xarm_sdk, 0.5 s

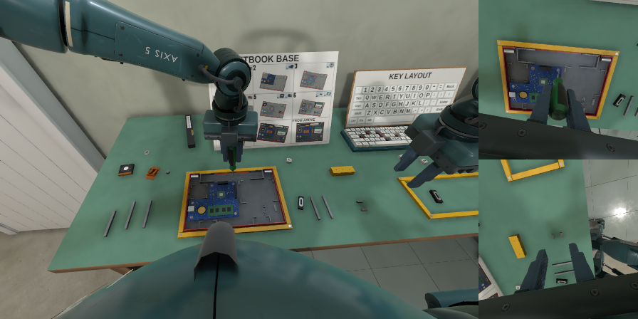R 325 -393 975, 0 0 -100, -100 0 0, 34. L 431 -17 954, 1 0 -100, -14 -99 0, 22. Base. Head -5 48. Camera 108 -7 1299, 67 -6 -74, -9 -100 0
right.set_servo_cartesian([324.6, -392.9, 975.1, -179.8, 0.0, -89.8])
right.set_gripper_position(264)
left.set_servo_cartesian([431.1, -16.7, 953.6, -180.0, -0.5, -8.3])
left.set_gripper_position(172)
base.move(0.0, 0.0, 0.0)
head.move(-4.9, 48.0)

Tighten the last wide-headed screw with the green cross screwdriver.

right.set_servo_cartesian([324.7, -393.0, 975.0, -179.8, 0.0, -89.8])
left.set_servo_cartesian([431.7, -14.2, 952.5, -179.8, -0.5, -76.7])
left.set_gripper_position(0)
base.move(-0.1, -0.1, 0.0)
